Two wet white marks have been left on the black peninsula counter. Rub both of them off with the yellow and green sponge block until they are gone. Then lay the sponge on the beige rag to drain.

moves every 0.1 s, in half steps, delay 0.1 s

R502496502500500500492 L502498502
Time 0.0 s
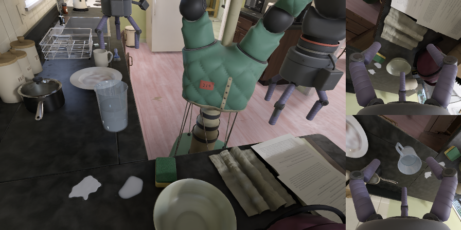C537 R463555409500600500596500474102e485456486 L570565345500600500596500474102e612470414

R508502493498496500500
R519510480496490502500
R535526459492482505500
R551540438488476505500
R566554419485470507500
R571560406483468507500
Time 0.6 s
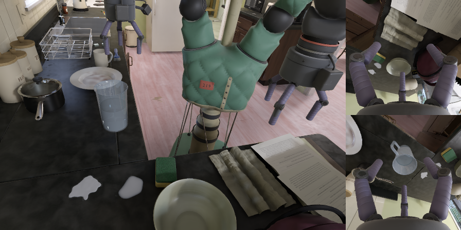C537 R467558405499600497598501481094e485457482 L570565345500600500596500474102e612470414

R574564398481466508500
R574566394481464508500
R574568394483464507500
R574568392483464507500
R572570390483466507500 L500496502
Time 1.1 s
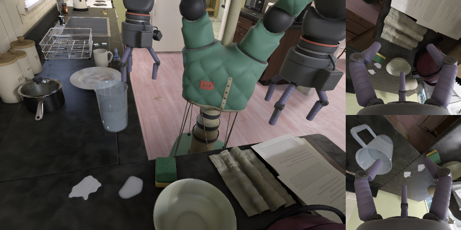C537 R480571385496599486600505503094e487462467 L570565344500600500596500474102e612470414

R569570388480466506500
R567570388480466506500
R565572388481464508500
R563574389481464508500
R559576389481464508500
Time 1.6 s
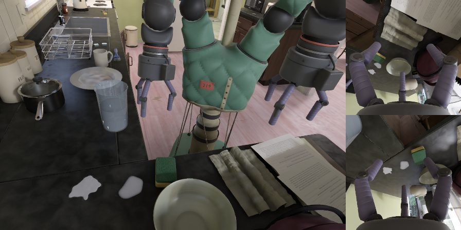C537 R493585364496597474596510524094e491473450 L570565344500600500596500474102e612470414

R554580395483468507500
R549582404484472505500
R538578425488480503500
R526566448
R514548471
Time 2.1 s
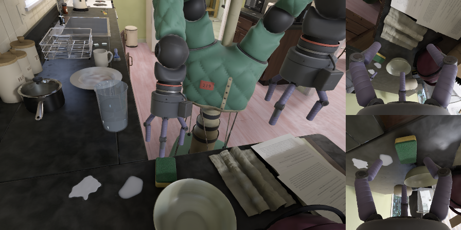C537 R503600344498593465589517542094e496487434 L570565344500600500596500474102e612470414

hold
hold
hold
hold
hold
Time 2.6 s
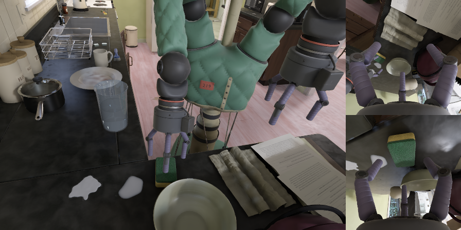C537 R505607340499593463588518544094e497493430 L570565344500600500596500474102e612470414

hold
hold
R500496504
R500494504
hold
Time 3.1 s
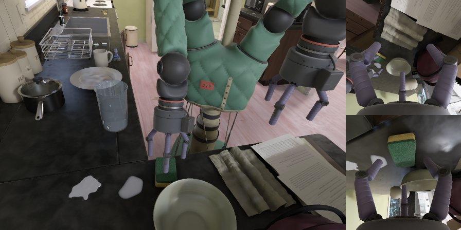C537 R505607340499593463588518544094e497493430 L570565344500600500596500474102e612470414

hold
hold
R500512500500498502507
R502526496
R502540496
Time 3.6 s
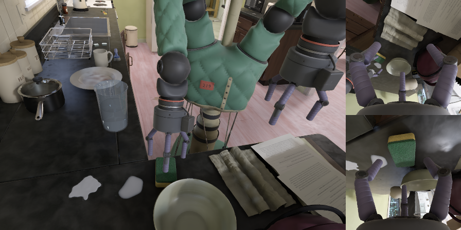C537 R505607341499593463588519544094e497493430 L570565344500600500596500474102e612470414

R502546496500498500500
R500542498
R500536502
R500524502
hold
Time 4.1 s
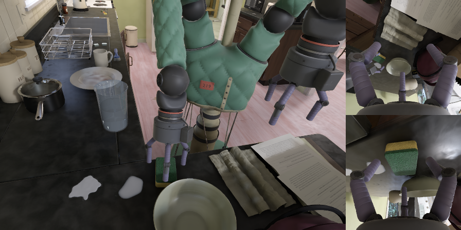C537 R505615340499593463587519545101e497499427 L570565344500600500596500474102e612470414

hold
hold
hold
R500498504498500500460
R500498504498500500460
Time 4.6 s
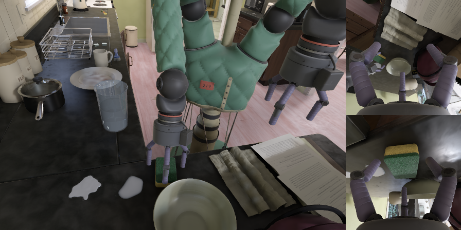C537 R505617340499593463587519545101e497500426 L570565344500600500596500474102e612470414

R500496504500500500460
hold
R502496502500500500460
R502498502500500500469
hold
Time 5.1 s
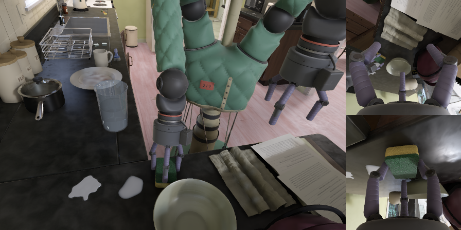C537 R505617340499593463587519545062e497500426 L570565344500600500596500474102e612470414

hold
R500498502
hold
R498496502
R494482502
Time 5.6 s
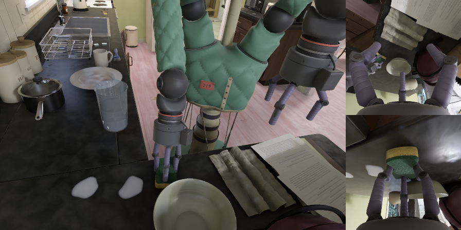C537 R505617340499593463587519545048e497500426 L570565344500600500596500474102e612470414

R482464501
R450450502
R414446501
R377452498
R357466495
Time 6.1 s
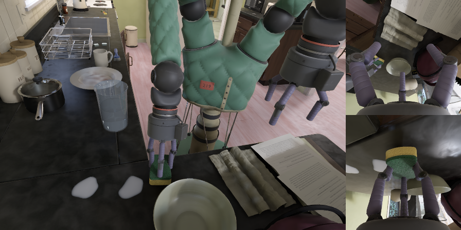C537 R500611340499593463587519545047e494497428 L570565344500600500596500474102e612470414

R347478490
R342484486
R342490482
R344494478
R348500476
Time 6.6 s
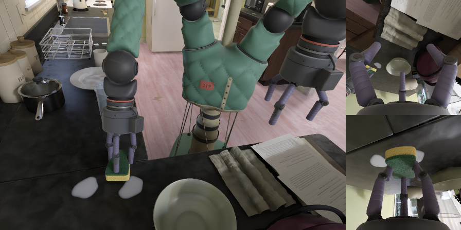C537 R471607337499593463587519545047e481499431 L570565344500600500596500474102e612470414

R357504473
R386512477
R418518482
R455516490
R478508496
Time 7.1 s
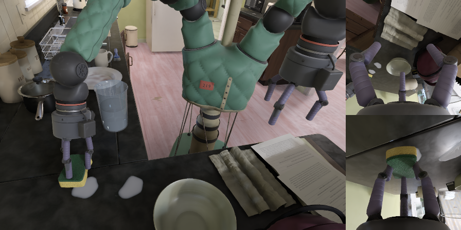C537 R446609332500593463587518545047e473513429 L569565344500600500596500474102e612470414

hold
hold
hold
hold
hold
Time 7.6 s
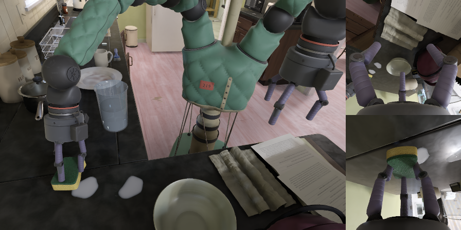C537 R443610332499593463587519545047e473516429 L569565345500600500596500474102e612470414

hold
R504496502
hold
hold
R504512502
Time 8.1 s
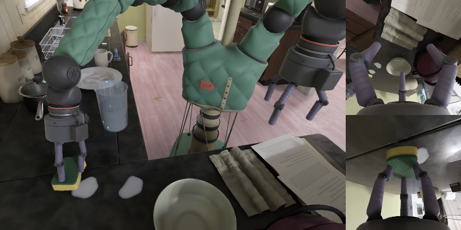C537 R443611331499593463587519545047e473516429 L569565344500600500596500474102e612470414

R502528502
R502542502
R504546502
R518534501
R540518501
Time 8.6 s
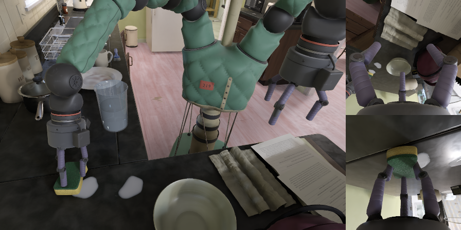C537 R443616331499593463587519545047e473520428 L569565344500600500596500474102e612470414

R572508502
R596506502
R600506500
R584504499
R544506497
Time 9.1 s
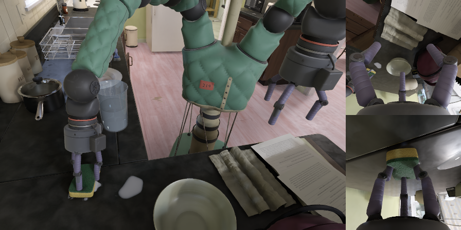C537 R454618331498592462587520544047e476516427 L569565345500600500596500474102e612470414

R500504494
R453506490
R423504486
R413502485
R425504488
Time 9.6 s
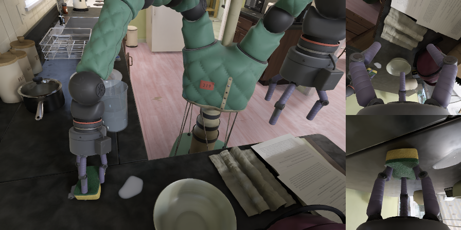C537 R454618329499593462587519545047e477519425 L570565345500600500596500474102e612470414

R465502491
R508502493
R556502498 L502496502
R586502499
R596504500
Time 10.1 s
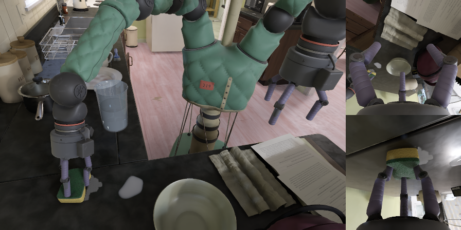C537 R447618326499593462587519545047e476525424 L569565345500600500596500474102e612470414

R590504501
R577504504 L502498502
R569504507
R571504510
R577504510
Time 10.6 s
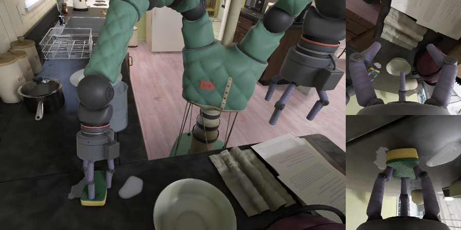C537 R462618326499593462587520544047e481518423 L570565344500600500596500474102e612470414

R577504512
R569504513
R563504513
R561504515
R574504518
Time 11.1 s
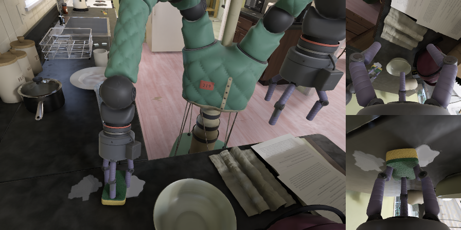C537 R474618327498592462587520544047e485513423 L570565344500600500596500474102e612470414

R584504521
R584504521
R570504521
R535504517
R497504512
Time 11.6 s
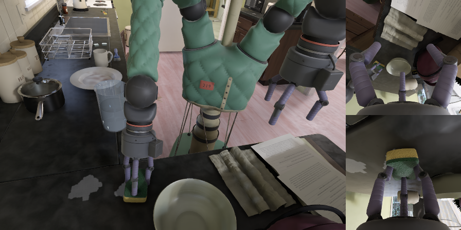C537 R488618330499592462587520544047e490509423 L570565344500600500596500474102e612470414

R459504511
R433504509
R424502508
R432502507
R467504511 L500496502
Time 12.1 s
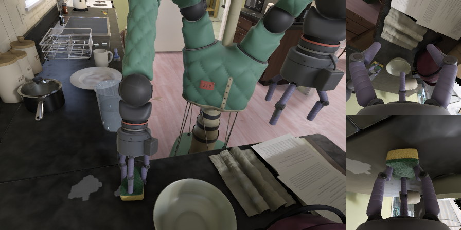C537 R482618331499593462587519545047e487509424 L570565344500600500596500474102e612470414

R503504514
R543502517
R570502521
R580504522
R572500520
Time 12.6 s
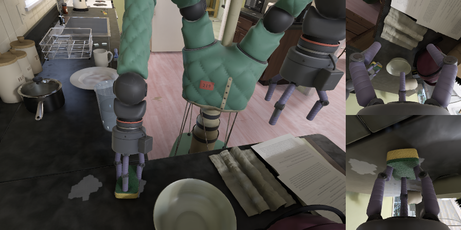C537 R482618332499592462587519545047e487508425 L570565344500600500596500474102e612470414

R554482518
R535458517 L500498502
R536430523
R545406531e514418525
R567404541e525412532
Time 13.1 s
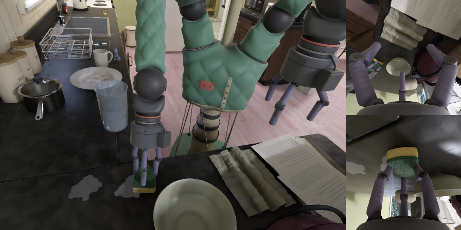C537 R492614335499593463587519545047e491502427 L570565344500600500596500474102e612470414

R590416547
R602436548
R606452544
R591468533
R572480522
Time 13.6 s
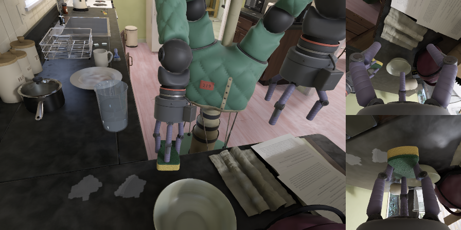C537 R507599343499593462587519545047e497486433 L570565344500600500596500474102e612470414

R545488514
hold
hold
hold
hold
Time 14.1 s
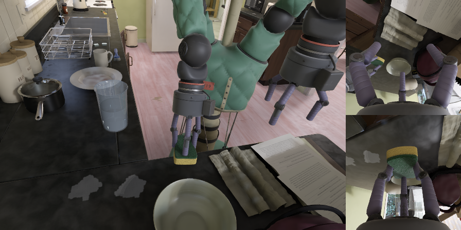C537 R517597346499593463587519545047e502484434 L570565344500600500596500474102e612470414

hold
hold
hold
R498498502
hold
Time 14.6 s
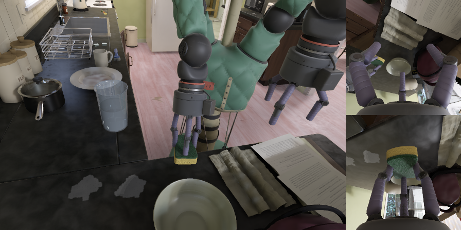C537 R517597346499593463587519545047e502484434 L570565344500600500596500474102e612470414

hold
R518496501 L522494500
R540496499 L548490498
R576496496 L582484494
R606496492 L610480491
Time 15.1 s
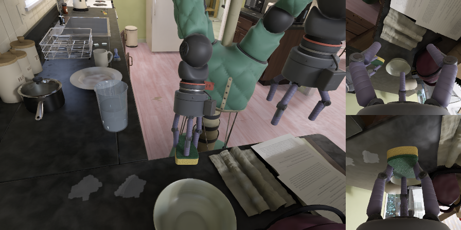C537 R518597345499593463587519545047e503484434 L572565344500600500596500474102e613470414

R630498490 L627476488
R642500489 L635476487
R646506489 L635476487
R644516489 L628478490
R634540491 L606480492
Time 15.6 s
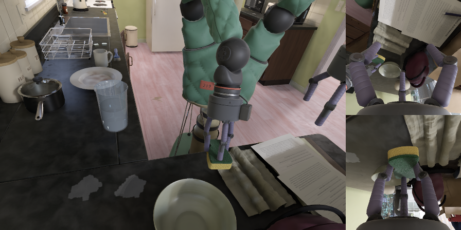C537 R541597343499593463587519545047e517486430 L595561342500600500596500474102e625468418

R618562493 L580482494
R586576495 L548488498
R556578496
R528568500
R512554501
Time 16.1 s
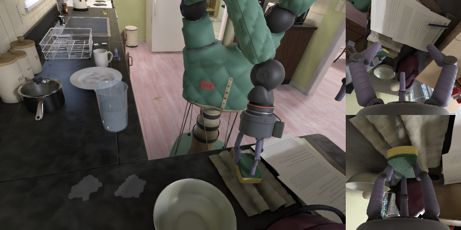C537 R562608341499593463587519545047e531496424 L610559340500600500596500474102e631467420

R504536504
hold
hold
hold
L498496502
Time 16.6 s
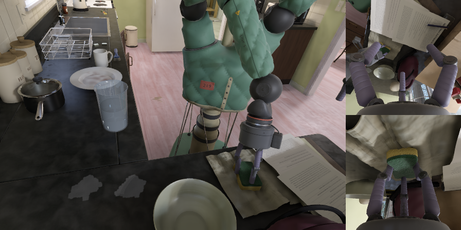C537 R564616341499593463587519545047e533502422 L610559340500600500596500474102e631467420

hold
hold
hold
R498496502 L498494504
R496496502 L496492504
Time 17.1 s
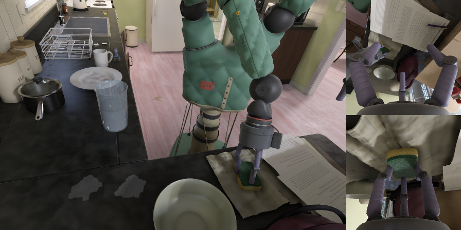C537 R564616341499593463587519545047e533502422 L610559340500600500596500474102e631467420

hold
L496494504
L498496504
hold
hold
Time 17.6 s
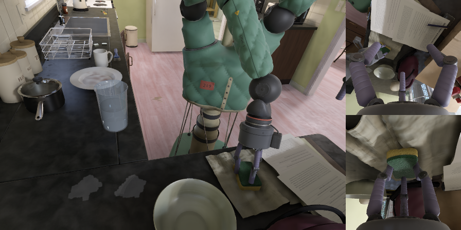C537 R564616341499593463587519545047e533502422 L610558340500600500596500474102e631467420

R498496502500500500540
R498496502500500500540
R498496502500500500540
R498498502500500500540
R500498504498500500540
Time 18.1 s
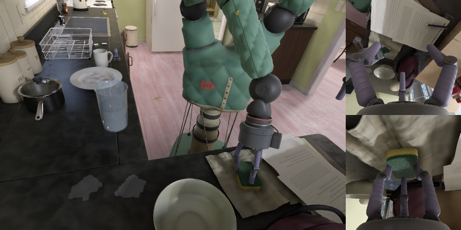C537 R564616341499593463587519545055e532502422 L610558340500600500596500474102e631467420

R500496504498500500532
R500496504
hold
hold
hold
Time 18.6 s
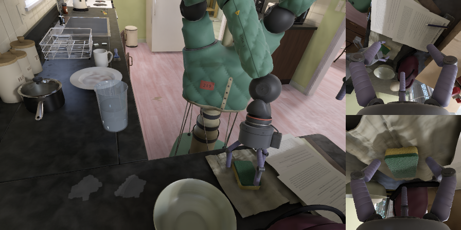C537 R564616341499593462587519545102e533502422 L610558340500600500596500474102e631467420

R498490502
R498472502
R498450504
R497426508
R495410518
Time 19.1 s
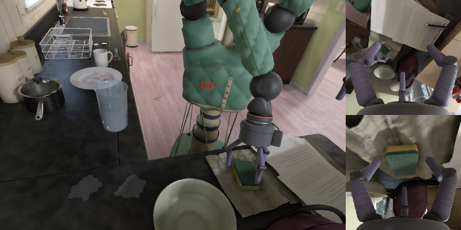C537 R564613341499593462587519545102e532500423 L610558340500600500596500474102e631467420

R491398535
R488402547
R488418549
R491440541
R494464527
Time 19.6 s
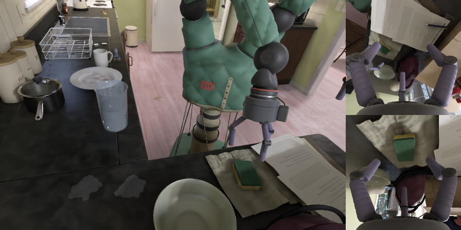C537 R562596346499592462587520545102e529486431 L610558340500600500596500474102e631467420

R495482514502500500500
hold
hold
hold
hold
